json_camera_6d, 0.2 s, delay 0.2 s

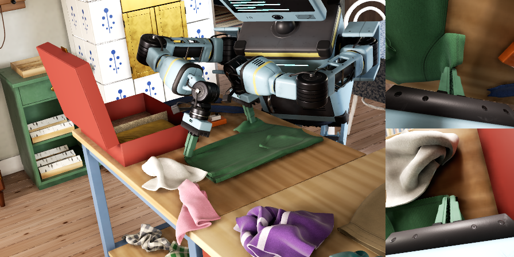R -15 79 1838, -27 95 17, -49 -29 82, 5. L 212 -35 2030, 29 84 46, -50 -28 82, 4. Base. Camera 791, -11 -92 -38
{"right": {"position": [-0.015, 0.079, 1.838], "rotation": [-0.826, -0.138, -0.547, -0.494, -0.290, 0.819], "gripper": 0.005}, "left": {"position": [0.212, -0.035, 2.030], "rotation": [-0.815, 0.469, -0.341, -0.503, -0.277, 0.819], "gripper": 0.004}, "base": [0.000, 0.000, 0.000]}

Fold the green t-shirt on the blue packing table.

{"right": {"position": [-0.013, 0.071, 1.830], "rotation": [-0.818, -0.134, -0.559, -0.498, -0.322, 0.805], "gripper": 0.006}, "left": {"position": [0.217, -0.052, 2.010], "rotation": [-0.822, 0.464, -0.329, -0.500, -0.312, 0.808], "gripper": 0.000}, "base": [0.000, 0.000, 0.000]}
